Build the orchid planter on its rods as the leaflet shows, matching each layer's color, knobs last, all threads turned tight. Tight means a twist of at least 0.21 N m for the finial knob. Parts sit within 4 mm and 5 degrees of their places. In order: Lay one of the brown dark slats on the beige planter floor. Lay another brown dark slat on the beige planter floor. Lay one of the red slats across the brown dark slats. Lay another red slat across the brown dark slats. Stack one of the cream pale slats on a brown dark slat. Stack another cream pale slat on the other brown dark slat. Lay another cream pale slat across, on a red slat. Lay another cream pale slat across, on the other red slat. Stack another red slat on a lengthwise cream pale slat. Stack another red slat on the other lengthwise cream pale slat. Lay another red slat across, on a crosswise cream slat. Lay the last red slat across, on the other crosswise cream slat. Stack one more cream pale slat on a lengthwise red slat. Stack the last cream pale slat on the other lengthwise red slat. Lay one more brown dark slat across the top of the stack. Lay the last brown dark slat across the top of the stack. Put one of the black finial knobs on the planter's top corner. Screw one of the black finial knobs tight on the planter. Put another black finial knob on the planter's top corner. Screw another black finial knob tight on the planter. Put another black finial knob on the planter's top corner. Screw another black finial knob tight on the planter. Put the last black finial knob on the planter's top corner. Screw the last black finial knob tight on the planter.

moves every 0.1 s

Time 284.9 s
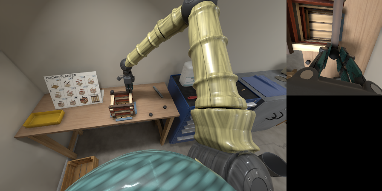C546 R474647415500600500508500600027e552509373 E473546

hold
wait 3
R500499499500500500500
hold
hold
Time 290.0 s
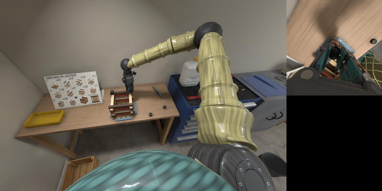C546 R474647416500600500547500412027e575536381 E473546

R498502498500552500500
R498502498500552500500
R498502498500552500500
R498502498500552500500
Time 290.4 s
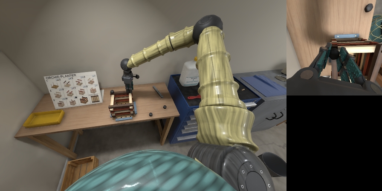C546 R474647415500600500481500402027e572530380 E473546

R498502498500553500500
R498502498500552500500
R498502498500552500500
R498502498500552500500
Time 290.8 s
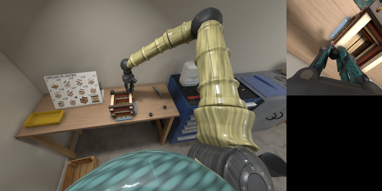C546 R474647415500600500417500444027e567524379 E473546

R499502498500552500500e483482495
R499502498500554499500
R499502498500549499500
R499501498500540499500
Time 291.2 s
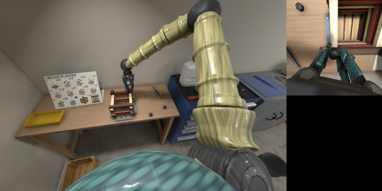C546 R474648415500600500403500524027e561517376 E473546

R500501498500533500500
R500501498500531500500
R500501498500532499500
R500501498500532499500
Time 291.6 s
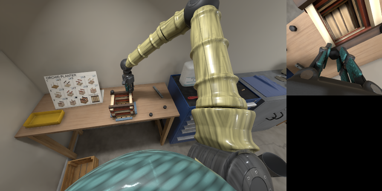C546 R474648415500600501425500566027e556512374 E473546

R500501498500532500500
R500501497500532500500
R500501497499527499500
R500501497499519499500
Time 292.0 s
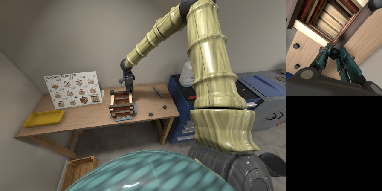C546 R474648415500600500457500590027e550508372 E473546

R500501497500513500500
R500501497500511500500
R500501497499512500500
R500501497499512500500
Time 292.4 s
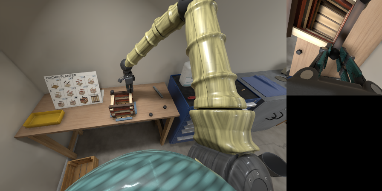C546 R474648415500600500472500596026e548506371 E473546

R500501497500511500500
R500501497500511500500
R500501497499512500500
R500499499500500500500
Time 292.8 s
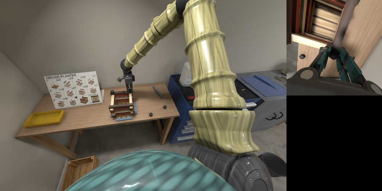C546 R474648415500600500485500599026e546505370 E473546

hold
hold
hold
hold
R499499499500499500517
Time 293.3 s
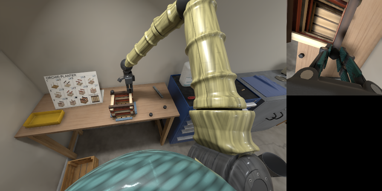C546 R474648415500600500481500598026e546505370 E473546

hold
hold
R500500500
hold
R500497500
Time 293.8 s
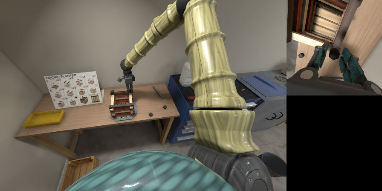C546 R474648415500600500480500598043e546505371 E473546

R500492499
R501483499500499500500
R503473499500498500500
R516469497500487500500
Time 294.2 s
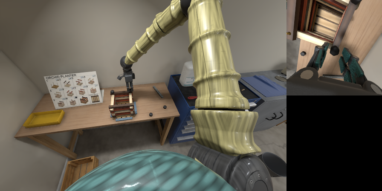C546 R474641415500600500479500598043e550501368 E473546

R532472493500472500500
R546483490500461500500
R555495489500457500500
R556509489499455499500
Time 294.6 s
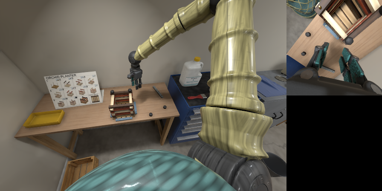C546 R492633411499600501433498574043e575501365 E473546

R553521489499455499500
R549529490500455499500
R547534490500455500500
R546537490500455500500
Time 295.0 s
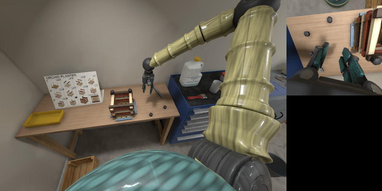C546 R514644407499600500401499516043e600513363 E473546

R546538490500455499500
R545537490500456499500
R544536490500456500500
R543535491500457500500
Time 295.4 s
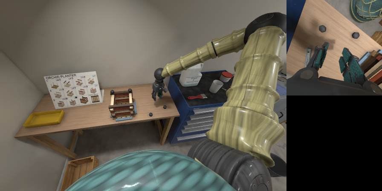C546 R532659403499600500409499458043e618527359 E473546

R541533491500459499500
R535528492500465499500
R527522494500472500500
R519515496501480500500
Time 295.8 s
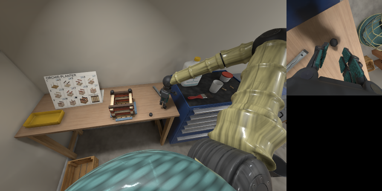C546 R549673399499600499446499416043e629537355 E473546

R512509497501487499500
R506504498500494499500
hold
R500500499500500500500
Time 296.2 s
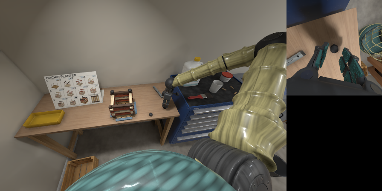C546 R554677398500600500461500408043e631539353 E473546

hold
hold
R499499500
hold
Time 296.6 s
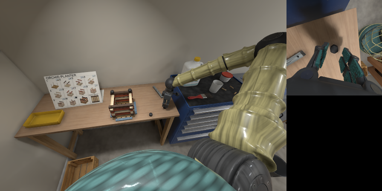C546 R554677398500600500461500408043e631539353 E473546

hold
R498507499
R497515499
R497519500
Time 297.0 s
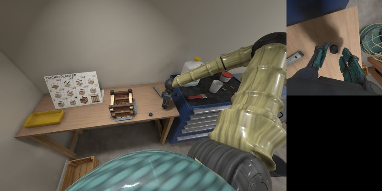C546 R553680398500600500461500408043e629540356 E473546

R499518500
R500512499
R500506499
hold
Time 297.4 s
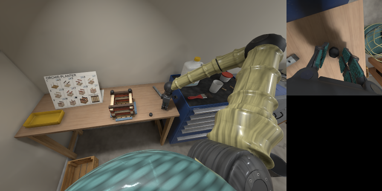C546 R553686398500600500461500408043e627542358 E473546

hold
R499500499
hold
hold
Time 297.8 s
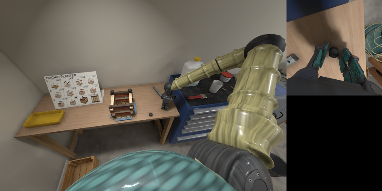C546 R553686398500600500461500408043e627542358 E473546

hold
R500499500500500500460
R500499500500500500460
R499500499500500500460
R499500499500500500473
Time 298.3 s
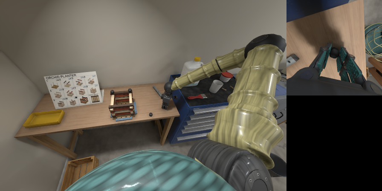C546 R553686398500600500461500408027e627542358 E473546

hold
hold
R500497500
R500492500
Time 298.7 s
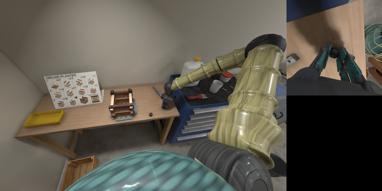C546 R553685398500600500461500408027e627542358 E473546

R497483499500499500500
R494473498500498500500
R487469496500489499500
R476470494500472499500
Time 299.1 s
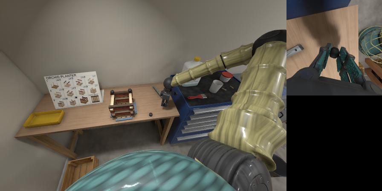C546 R549674397500600500473500404027e629537355 E473546

R468473493500460499500
R464472492499455500500
R464471491499454500500
R464470491500453500500
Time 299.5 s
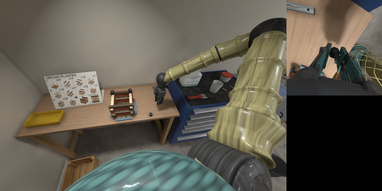C546 R536663395500600500531500405027e621529358 E473546

R464471490500452501500
R463472491499452501500
R462474491499453500500
R460476491500453500500
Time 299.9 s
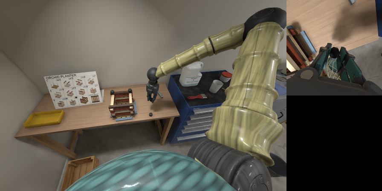C546 R517650390500600500590499457027e612523361 E473546

R459480490500453500500
R457483489500453500500
R456487489500453501500
R455491490499453501500
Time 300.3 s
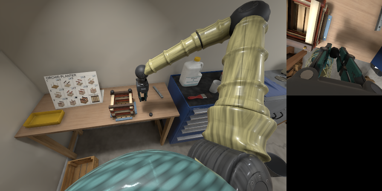C546 R499643386501600500597499526027e598519367 E473546

R456494489499454500500
R457497490500456501500
R461499491500460501500
R468500492500467501500
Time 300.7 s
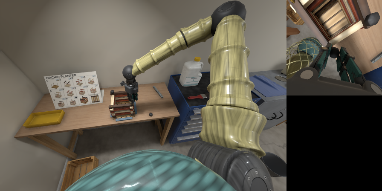C546 R481642382501600500563499578027e583519373 E473546

R477500494500476501500
R486500496500485501500
R493500498500492500500
R497500499
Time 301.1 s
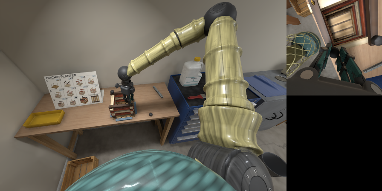C546 R476642381501600500546500589027e577520375 E473546

hold
hold
hold
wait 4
R501500499
